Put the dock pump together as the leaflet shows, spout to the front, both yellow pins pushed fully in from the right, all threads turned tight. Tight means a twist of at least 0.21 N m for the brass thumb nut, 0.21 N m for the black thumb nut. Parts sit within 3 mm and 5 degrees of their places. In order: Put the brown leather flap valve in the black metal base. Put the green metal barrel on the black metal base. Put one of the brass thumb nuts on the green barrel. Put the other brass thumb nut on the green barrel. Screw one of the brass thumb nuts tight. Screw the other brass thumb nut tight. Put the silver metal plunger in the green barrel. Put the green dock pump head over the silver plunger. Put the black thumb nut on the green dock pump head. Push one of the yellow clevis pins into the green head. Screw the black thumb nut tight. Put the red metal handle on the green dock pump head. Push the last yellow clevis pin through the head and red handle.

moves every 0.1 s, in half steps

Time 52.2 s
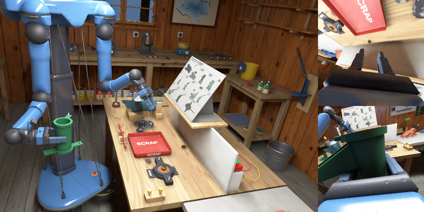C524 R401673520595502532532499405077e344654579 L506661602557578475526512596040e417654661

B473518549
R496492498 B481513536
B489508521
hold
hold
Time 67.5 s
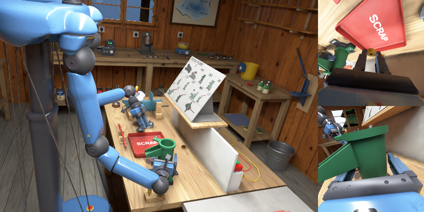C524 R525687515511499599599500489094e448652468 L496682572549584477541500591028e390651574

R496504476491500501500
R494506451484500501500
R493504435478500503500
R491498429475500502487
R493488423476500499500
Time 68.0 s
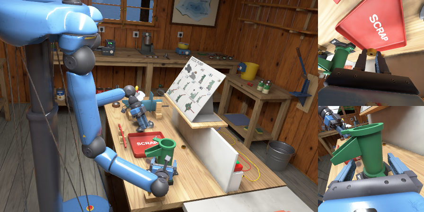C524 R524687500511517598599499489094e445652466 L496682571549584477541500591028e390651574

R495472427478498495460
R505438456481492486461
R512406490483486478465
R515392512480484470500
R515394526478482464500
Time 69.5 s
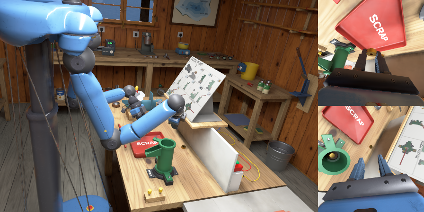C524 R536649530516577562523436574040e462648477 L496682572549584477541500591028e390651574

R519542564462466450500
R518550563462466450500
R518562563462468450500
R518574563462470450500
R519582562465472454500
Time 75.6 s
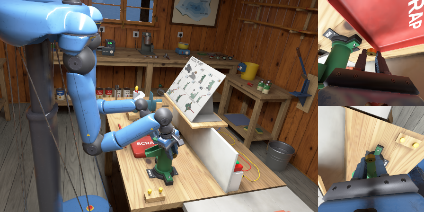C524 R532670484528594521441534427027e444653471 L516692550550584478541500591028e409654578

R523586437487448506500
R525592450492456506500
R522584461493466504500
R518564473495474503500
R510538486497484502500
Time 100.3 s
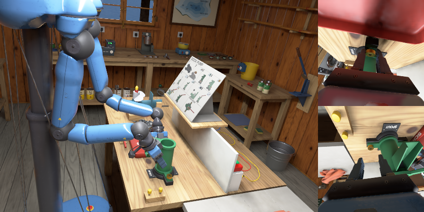C524 R518676485548584525454500589044e412637471 L519702532517584448595500530033e433637574

R457412526499536498500 L480498513
R471420543499544498500 L495500467
R480426557501550497500 L515500440
R486432562502550496500 L522504454
R486438562502548496500 L519504490
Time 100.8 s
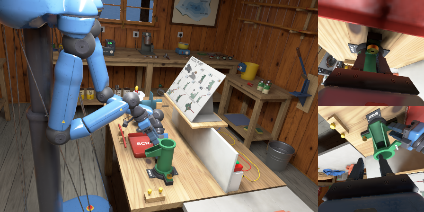C524 R511655499557582501496501600044e411637461 L521702525517584448595499530033e434636573

R485452550503538498500 L504500536
R488464539502526499500 L484500563
R491480523500512500500 L478500550
R498494511500504500500 L480498513
L495500467
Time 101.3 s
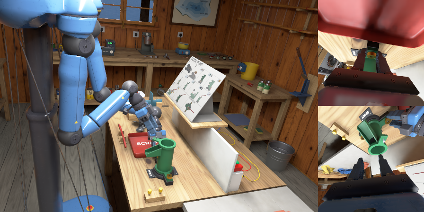C524 R508649507557582492513500599044e422638464 L517702533517584448595499530033e430637575

L514500438
L522502454
L519502490
L503498534
L486498559
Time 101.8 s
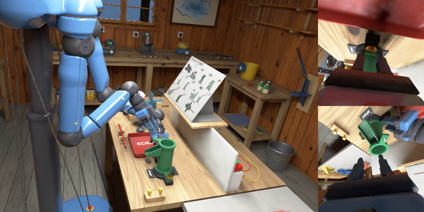C524 R508649505557582493513500599044e422638463 L521702529516584448595500530034e435636573

L490498535
L497498495
L501500483
hold
L499500496
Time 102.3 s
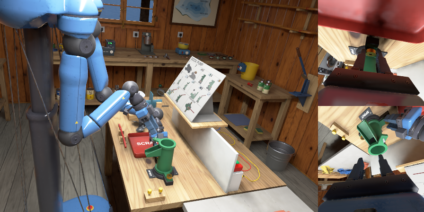C524 R509649506557582493513500599044e422638464 L520702530517584448595500530033e433637574

hold
hold
hold
hold
R501500502
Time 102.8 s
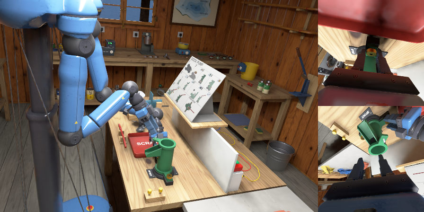C524 R508649506557582493513500599044e422638464 L520702530517584448595499530033e433637574

hold
L498498501
R497500499 L498498501
hold
L493500507
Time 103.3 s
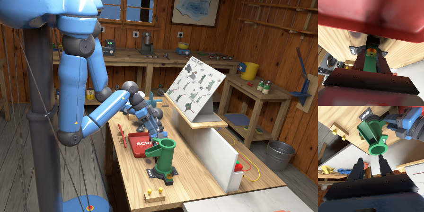C524 R508649506557582493513500599044e422638463 L519702530517584448595499530033e432637574

L483500521
L487500506
L505500463
L517502450
L520504472
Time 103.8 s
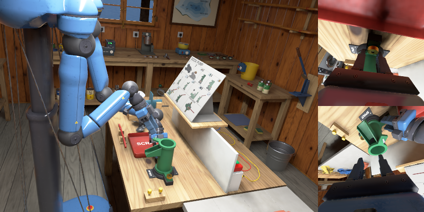C524 R508649506557582493513500599044e422638463 L520702526517584448595499530033e433637573

L513500513
L495498551
L481500558
L478498532
L485500488
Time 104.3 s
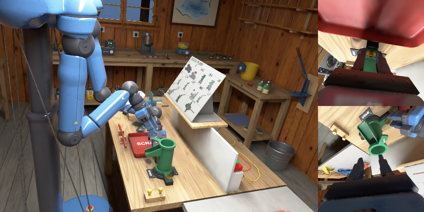C524 R508649506557582493513500599044e422638463 L517702533517584448595499530033e430637575

L506500448
L520500443
L522502471
L513500513
L494498552
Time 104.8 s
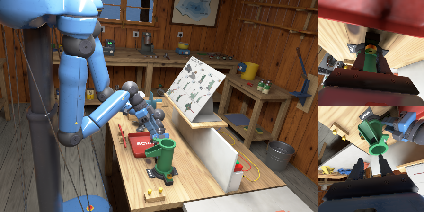C524 R508649505557582493513500599044e422638463 L521702527516584448596500530034e435636573

L481500558
L475498535
L485500491
L506500448
L520500443
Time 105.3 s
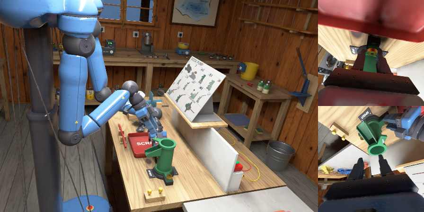C524 R508649507557582492513500599044e422638464 L519701528518584448595499530034e431637574

L521504470
L515500512
L495498554
L479500559
L476498533
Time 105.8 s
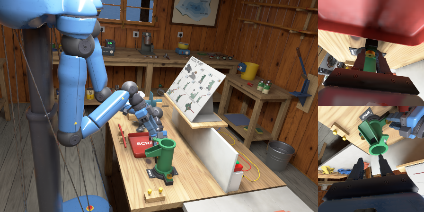C524 R508649506557582493513500599044e422638463 L518702533517584448595499530033e432637574

L485500488
L508500447
L521500441
L521504470
L513500513
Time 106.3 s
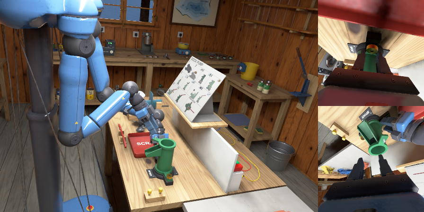C524 R508649506557582493513500599044e422638464 L522702526517584448595499530033e435636572

L495498554
L486500552
L492498513
L500500486
L500500486
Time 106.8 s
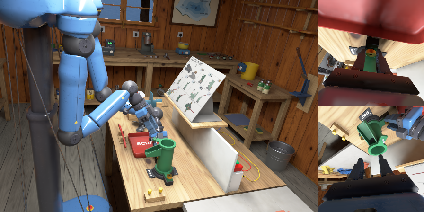C524 R508649507557582492513500599044e422638463 L520702530517584448595499530033e432637574

L500500493
hold
hold
hold
L489498517
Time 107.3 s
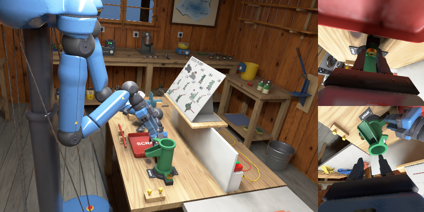C524 R508649506557582493513500599044e422638463 L519702530517584448595499530033e433637574

R501500502 L481500522
L494500487
L512500449
L520502458
L519502490
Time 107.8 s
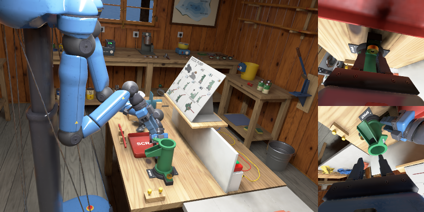C524 R508649506557582493513500599044e422638464 L521702526517584448595499530033e434636573

L505500533
L486500559
L478500550
L479498512
L495500467
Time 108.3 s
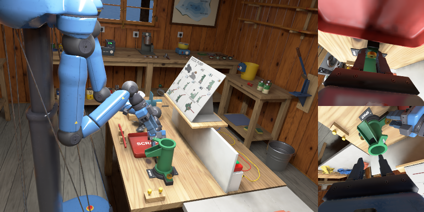C524 R508649507557582493513500599044e422638463 L517702533517584448595499530034e430637575

L515500440
L521502455
L519502490
L505500533
L485498560
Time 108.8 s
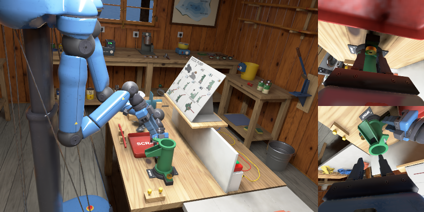C524 R508649505557582493513500599044e422638463 L520702529516584448595500530034e434636573

L478498550
L479500512
L496502464
L515500440
L521502455
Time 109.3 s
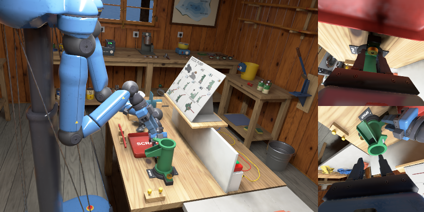C524 R508649507557582493513500599044e422638464 L520702526517584448595499530033e432637573

L519502490
L504498536
L485498560
L478498550
L478498514
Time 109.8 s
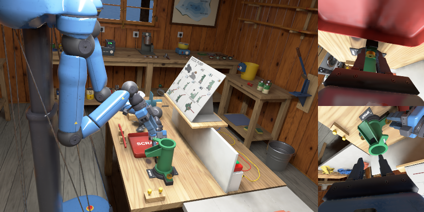C524 R508649506557582493513500599044e422638463 L518702533517583448595500530033e431637574

L495500467
L515500440
L522504454
L519504490
L505498533
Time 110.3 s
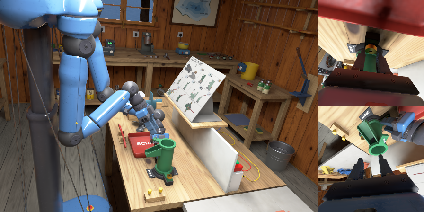C524 R508649506557582493513500599044e422638464 L522702526516584448596500530034e435636572

L485498558
L488498537
L497498495
L500500481
hold
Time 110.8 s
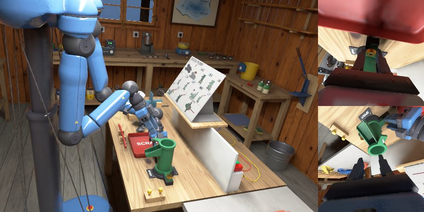C524 R508649507557582493513500599044e422638464 L520702530517584448595500530033e432637574

hold
hold
hold
hold
L489500517
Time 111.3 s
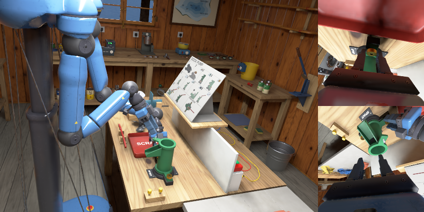C524 R508649506557582493513500599044e422638464 L519702530517584448595499530033e432637574

L483500521
L496500486
L512500449
L520502458
L519502490
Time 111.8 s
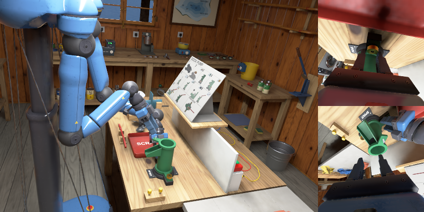C524 R508649506557582493513500599044e422638464 L521702526517584448595499530033e434636573

L507500532
L485498558
L479498548
L479498512
L495500467
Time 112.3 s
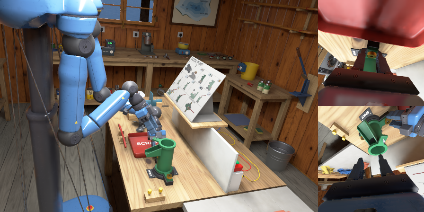C524 R508649507557582493513500599044e422638463 L517702533517584448595499530033e430637575

L515500440
L524504453
L521504488
L505500533
L485498560
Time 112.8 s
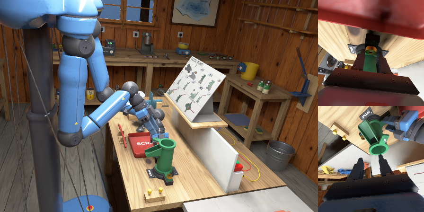C524 R508649505557582493513500599044e422638463 L520702529516584448595500530034e435636573

L478498550
L480498513
L495500467
L514500438
L523502451
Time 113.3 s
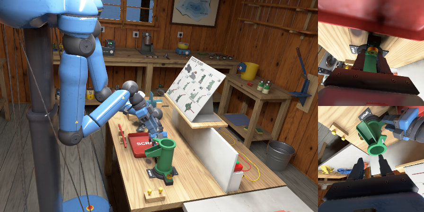C524 R508649507557582492513500599044e422638464 L520702527517584448595499530033e432637573

L520504487
L505498533
L486498559
L488500537
L497498495
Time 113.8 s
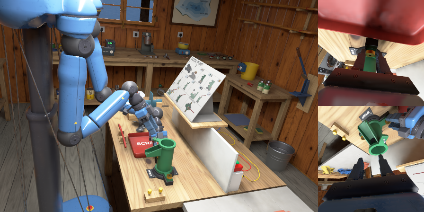C524 R508649506557582493513500599044e422638463 L519702531517583448595500530033e432637574

L500500481
hold
hold
hold
hold
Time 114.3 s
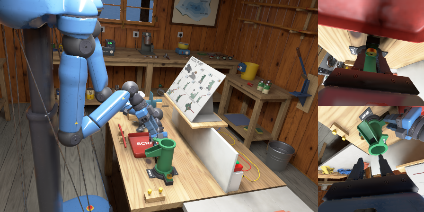C524 R508649506557582493513500599044e422638464 L520702529517584448595499530033e432637574

hold
L489500517
L483500521
L495500484
L512500449
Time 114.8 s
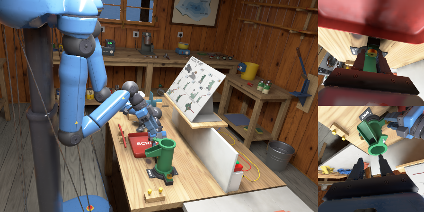C524 R508649506557582493513500599044e422638464 L519701529518584448595499530034e431637574

L518502459
L519502490
L507500532
L486498559
L479498548
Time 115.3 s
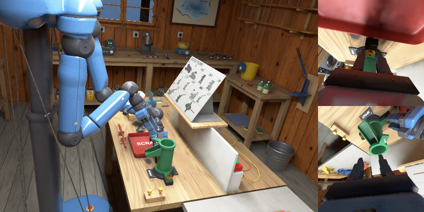C524 R508649505557582493513500599044e422638463 L519702533517584448595500530033e433637574

L479498512
L495500467
L515500440
L522504454
L519504490
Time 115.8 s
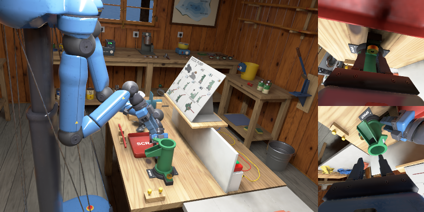C524 R508649506557582493513500599044e422638464 L521702526517584448595499530033e434636573

L505500533
L487498557500496500500
L489498538500476500500
L499498496500456500500
L505500482500448500500
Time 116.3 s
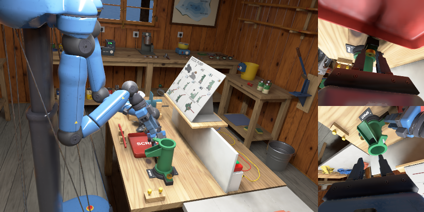C524 R508649507557582492513500599044e422638463 L520702531528584453586500551033e428638574

L503500491500450500467
L501500497500468500500
hold
hold
hold
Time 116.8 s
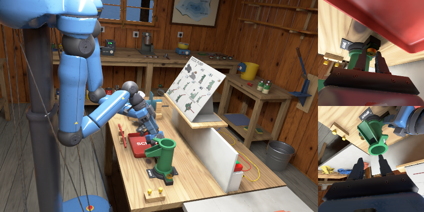C524 R508649506557582493513500599044e422638464 L520702530536584459575500566028e423638574

hold
L499500503500502500500
L498500501500518500500
L498500501500536500500
L497500499500558500500
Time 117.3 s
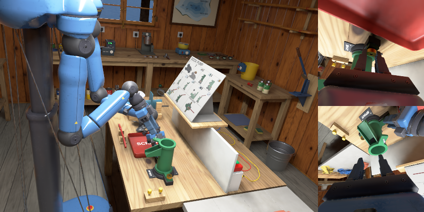C524 R508649506557582493513500599044e422638464 L520702530528584452587500550026e426638574

L496500498502578499500
L494500499502588499500
L494500499502586499500
L494500499502570499500
L496500501502550499500
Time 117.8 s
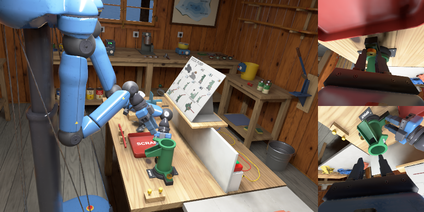C524 R509649506557582493513500599044e422638464 L519702529490584446598500482028e447632572

L497500502502526499500
hold
L497498499500500500500
hold
L497498499498500501500
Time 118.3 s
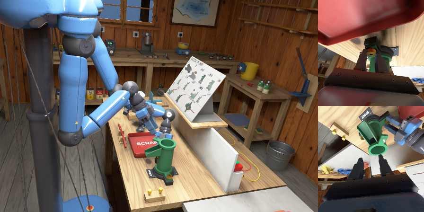C524 R508649506557582493513500599044e422638464 L519702530486584447596499474026e450630571

L497498499498514501500
L496498501501528502500
L496500501500534500500
L496500501500536500500
L496498501500526500500
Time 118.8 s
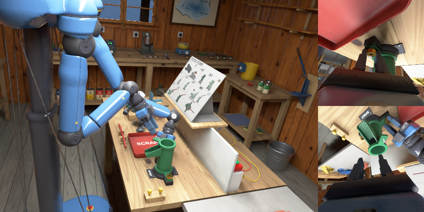C524 R508649506557582493513500599044e422638464 L518702530473584452587500451027e459626570

hold
hold
hold
L496498501500502500523
hold
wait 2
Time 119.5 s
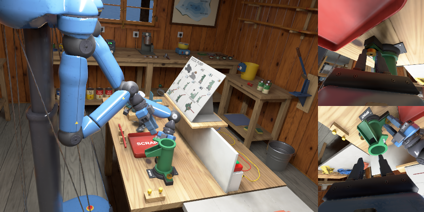C524 R509649506557582493513500599044e422638464 L518702530473584453586500450027e460625569

hold
hold
L503500501
hold
L506484508
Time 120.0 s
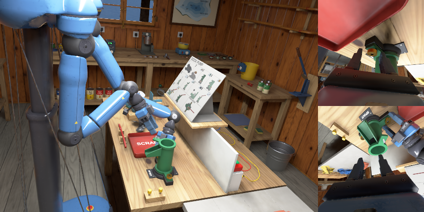C524 R508649506557582493513500599044e422638464 L518702530472584453586500449050e460625569

L510454519
L496446527497500492500
L462460525491500482500
L433476522487500477500
L412488520485500469500
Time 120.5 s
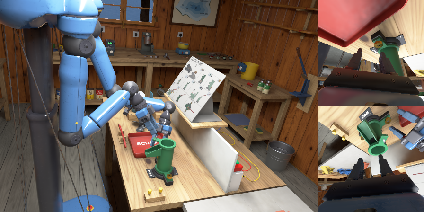C524 R508649506557582493513500599044e422638464 L512692536482584449585488450050e444634574

L397496518481500464500
L390498518480500463500
L390498518480500463500
L392498518478500464500
L398496517480500466500
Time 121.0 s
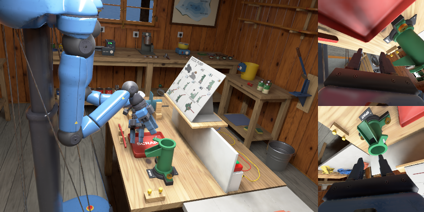C524 R508649506557582493513500599044e422638464 L483690541510575434575451455050e398638577

L415496513486500471500
L439498509491500479500
L469500504493500490500
L491500501
hold
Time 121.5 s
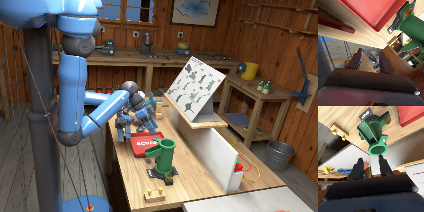C524 R508649506557582493513500599044e422638464 L469690543521566428565435460050e380633571

hold
hold
B500503503
B500509508
B499515514
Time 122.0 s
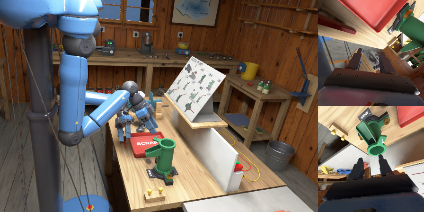C524 R508649508557582494512500599044e422638465 L469690545522566428566436461050e380633572

B499521520
B499527525
B499533530
B498537534
L498500501 B497541539
